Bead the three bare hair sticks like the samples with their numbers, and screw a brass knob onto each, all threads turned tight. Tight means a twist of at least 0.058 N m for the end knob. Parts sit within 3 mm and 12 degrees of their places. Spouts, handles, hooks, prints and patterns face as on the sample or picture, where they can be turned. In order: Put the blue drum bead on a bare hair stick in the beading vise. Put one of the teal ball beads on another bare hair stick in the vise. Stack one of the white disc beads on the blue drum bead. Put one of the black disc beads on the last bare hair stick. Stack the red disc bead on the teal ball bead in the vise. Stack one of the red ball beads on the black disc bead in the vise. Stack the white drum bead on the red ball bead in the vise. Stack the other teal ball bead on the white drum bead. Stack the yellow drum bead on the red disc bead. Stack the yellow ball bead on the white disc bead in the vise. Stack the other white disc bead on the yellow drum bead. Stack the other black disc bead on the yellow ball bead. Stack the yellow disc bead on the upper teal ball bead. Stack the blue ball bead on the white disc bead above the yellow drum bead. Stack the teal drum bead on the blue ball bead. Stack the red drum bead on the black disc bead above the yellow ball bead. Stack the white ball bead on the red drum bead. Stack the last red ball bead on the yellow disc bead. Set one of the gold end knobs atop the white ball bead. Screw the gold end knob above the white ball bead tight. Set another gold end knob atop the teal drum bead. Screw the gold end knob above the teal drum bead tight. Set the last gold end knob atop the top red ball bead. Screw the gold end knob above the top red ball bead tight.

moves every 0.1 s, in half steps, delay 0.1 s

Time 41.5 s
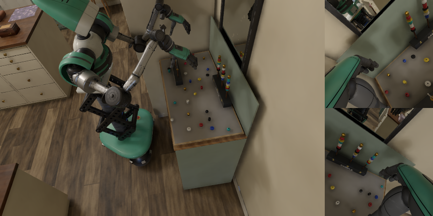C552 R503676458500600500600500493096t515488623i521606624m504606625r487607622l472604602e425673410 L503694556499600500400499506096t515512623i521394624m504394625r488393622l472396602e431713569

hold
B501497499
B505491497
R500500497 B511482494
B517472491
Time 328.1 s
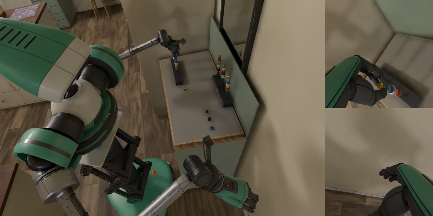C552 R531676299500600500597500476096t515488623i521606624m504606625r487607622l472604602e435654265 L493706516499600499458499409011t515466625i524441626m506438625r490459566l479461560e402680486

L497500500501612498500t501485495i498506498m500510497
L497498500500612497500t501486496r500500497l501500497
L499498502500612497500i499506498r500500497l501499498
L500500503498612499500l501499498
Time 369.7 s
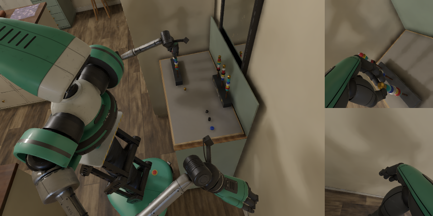C552 R531676299500600500597500476096t515488623i521606624m504606625r487607622l472604602e435654265 L492706516499600500474499403011t516465624i524440625m506440625r490460565l479461559e405680487

L497500500500610497500i499508497r500500497
L499500502498612499500i498509497m500508497r500500497l501500497
L499498502500612500500t497485494
L502498501501612498500i498510497r500500497
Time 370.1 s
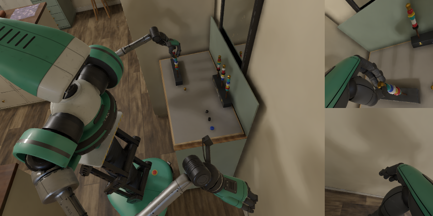C552 R530676299500600500597500476096t515488623i521606624m504606625r487607622l472604602e435654265 L492707516498600499413498451007t519463624i524440625m505441624r490460561l479461555e392678484

L500498500500612497500t494486494m501506497r500500497l500500498
L500498500498612499500
L500498500498614499500
L501498498500614500500t493486495r499499499l500499499
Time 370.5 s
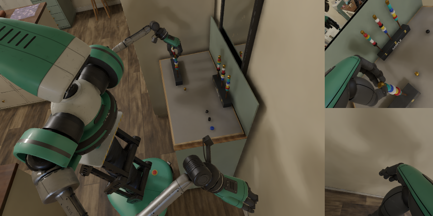C552 R531676299500600500597500476096t515488623i521606624m504606625r487607622l472604602e435654265 L492707517498600500405499530007t520463623i524440625m506442624r491460558l479461553e396673489

L501498498500614500500
L501498498500614500500t491486494m500504498r500499499l500499499
L500498497498614499500e598434525
L500498497500612500500t488485494r500499499l500499499
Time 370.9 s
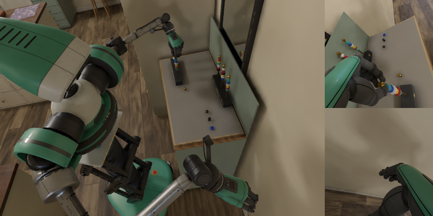C552 R531676300500600500597500476096t515488623i521606624m504606625r487607622l472604602e435654265 L492707517499600500458500591006t522463623i524440625m505444624r490460557l479460552e414664496

L500498497500612500500
L501496498500588500500
L500496500500544500500m501501500r500498499l500499499
hold
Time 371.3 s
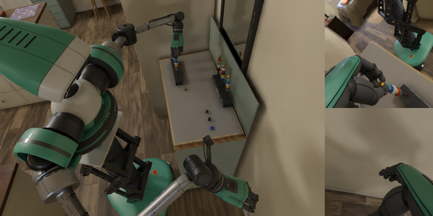C552 R531676299500600500597500476096t515488623i521606624m504606625r487607622l472604602e435654265 L493707517499600500525500597004t524461623i524440626m505445623r490459557l478459551e433649498

Lt485488495i498512496
L496496499500502500500
hold
L498498499
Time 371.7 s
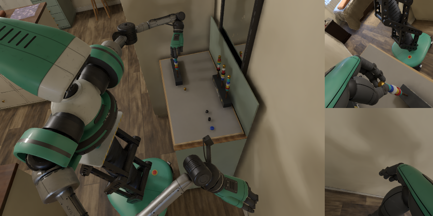C552 R531676299500600500597500476096t515488623i521606624m504606625r487607622l472604602e435654265 L493706517499600499527501596004t524461623i524440626m505445624r490457556l478458551e434648498

hold
hold
L497498497501500498500t493494498i499506498
L497498497501492498500t500499500i500500501m500500499
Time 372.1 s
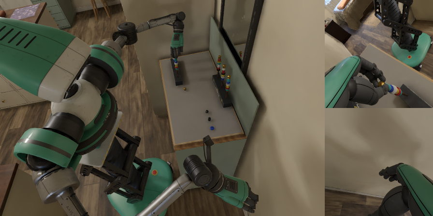C552 R531676299500600500597500476096t515488623i521606624m504606625r487607622l472604602e435654265 L493706517499600500527501596004t524461623i524440626m505445624r490457556l478458551e434647498

L497498497500458500500t500501500i500499500m500499500e462530503
L497498497500420500500t499502500i500498500m500497500
L494498501500400500500t498501499i500498499
L494500501500396500500t498501499i500497499m500496500e408568487
